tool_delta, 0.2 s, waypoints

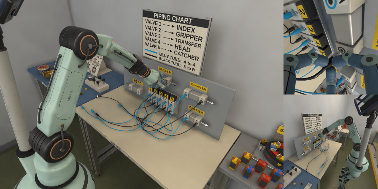R 125 545 932, 65 69 31, 76 -62 -21, 10, tips 0 -13 132, 10 5 132, -12 7 132. Base. Camera 799, 0 55 84, 100 0 0

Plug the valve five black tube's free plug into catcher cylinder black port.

R504503505500500500490t500504497i500499500m505495496 B500500500
